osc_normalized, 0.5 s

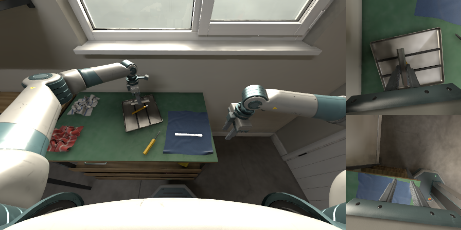R 432 -288 142, 0 0 -100, -100 1 0, 46. L 718 241 88, 0 0 -100, -96 -29 0, 24. Base. Head 0 52. Camera 131 0 687, 61 0 -79, 0 -100 0

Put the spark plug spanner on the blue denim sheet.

[0.000, 0.000, 0.000, 0.000, 0.000, 0.000, 0.28, -0.371, -0.573, 0.101, -0.006, -0.002, -0.132, 0.71, 0.000, 0.000, 0.000, 0.000, 0.000]
